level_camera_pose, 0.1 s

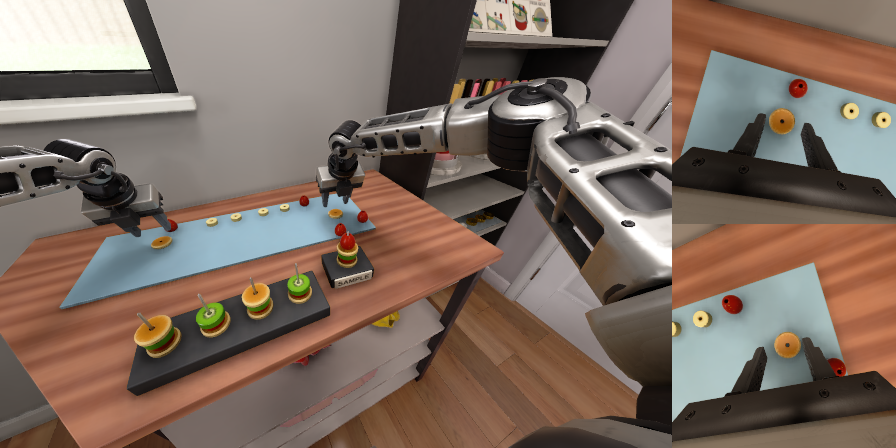R -2 324 553, -12 91 39, 95 0 30, 50. L -438 323 423, -17 91 38, 91 0 41, 50. Base. Camera 388, 0 59 81, 100 0 0
R500581388488591539595500530050 L390581356483591538591500541050 B500500500

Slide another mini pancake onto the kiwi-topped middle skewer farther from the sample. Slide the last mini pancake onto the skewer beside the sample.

R500582390488591539595500530050 L390582357482591538591500542050
